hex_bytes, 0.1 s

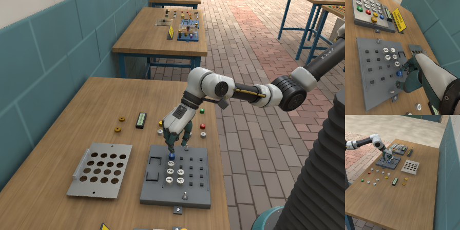R 31 537 589, 0 100 0, -74 0 -67, 20, tips 15 22 124, 15 71 126, 7 44 72, -10 41 64, -21 39 57. Base. Camera 608, 1 58 82, 100 -2 0

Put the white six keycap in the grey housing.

73275880B800800800C9A800800800800800800800800800800800800800800800800800800
